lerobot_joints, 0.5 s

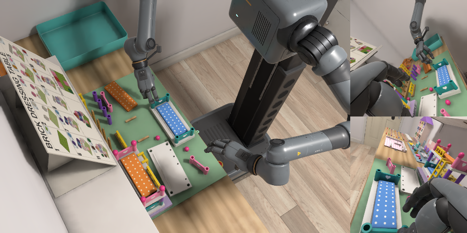R joints 52 64 -84 106 114 -26 -41, 449 -104 113, -20 21 -96, 38 92 12, 28, tips 17 25 124, 26 69 124, 6 69 124, -13 40 66. L joints -27 58 18 123 111 -66 -64, 392 309 256, 14 -31 -94, -37 87 -34, 96, tips 17 13 122, 29 -106 123, 6 -107 125, -18 -107 121. Torso joints 778. Base. Camera 860 647 1415, -29 -41 -86, -87 49 6
{"right_j1.pos": 51.8, "right_j2.pos": 63.6, "right_j3.pos": -84.2, "right_j4.pos": 105.7, "right_j5.pos": 114.2, "right_j6.pos": -25.7, "right_j7.pos": -41.1, "right_grip.pos": 29, "right_thumb_x.pos": 16.5, "right_thumb_y.pos": 24.6, "right_thumb_z.pos": 123.5, "right_index_x.pos": 25.5, "right_index_y.pos": 68.8, "right_index_z.pos": 124.4, "right_middle_x.pos": 5.6, "right_middle_y.pos": 69.2, "right_middle_z.pos": 124.4, "right_ring_x.pos": -13.1, "right_ring_y.pos": 39.9, "right_ring_z.pos": 66.2, "left_j1.pos": -26.6, "left_j2.pos": 57.9, "left_j3.pos": 18.2, "left_j4.pos": 122.8, "left_j5.pos": 111.1, "left_j6.pos": -65.6, "left_j7.pos": -64.5, "left_grip.pos": 100, "left_thumb_x.pos": 16.9, "left_thumb_y.pos": 12.7, "left_thumb_z.pos": 122.0, "left_index_x.pos": 29.1, "left_index_y.pos": -106.0, "left_index_z.pos": 123.5, "left_middle_x.pos": 5.6, "left_middle_y.pos": -106.9, "left_middle_z.pos": 124.6, "left_ring_x.pos": -18.0, "left_ring_y.pos": -107.0, "left_ring_z.pos": 121.0, "t1.pos": 777.6, "forward.pos": 0.0, "left.pos": 0.0, "turn_left.pos": 0.0}

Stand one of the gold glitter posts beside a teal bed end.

{"right_j1.pos": 51.4, "right_j2.pos": 64.1, "right_j3.pos": -82.2, "right_j4.pos": 102.3, "right_j5.pos": 120.1, "right_j6.pos": -22.2, "right_j7.pos": -27.5, "right_grip.pos": 29, "right_thumb_x.pos": 16.6, "right_thumb_y.pos": 24.5, "right_thumb_z.pos": 123.5, "right_index_x.pos": 25.2, "right_index_y.pos": 68.9, "right_index_z.pos": 124.4, "right_middle_x.pos": 5.6, "right_middle_y.pos": 68.7, "right_middle_z.pos": 124.4, "right_ring_x.pos": -13.1, "right_ring_y.pos": 39.9, "right_ring_z.pos": 66.4, "left_j1.pos": -26.6, "left_j2.pos": 57.9, "left_j3.pos": 18.2, "left_j4.pos": 122.7, "left_j5.pos": 111.1, "left_j6.pos": -65.6, "left_j7.pos": -64.5, "left_grip.pos": 100, "left_thumb_x.pos": 16.9, "left_thumb_y.pos": 12.7, "left_thumb_z.pos": 122.0, "left_index_x.pos": 29.1, "left_index_y.pos": -106.0, "left_index_z.pos": 123.5, "left_middle_x.pos": 5.6, "left_middle_y.pos": -106.9, "left_middle_z.pos": 124.6, "left_ring_x.pos": -18.0, "left_ring_y.pos": -107.0, "left_ring_z.pos": 121.0, "t1.pos": 777.7, "forward.pos": 0.0, "left.pos": 0.0, "turn_left.pos": 0.0}
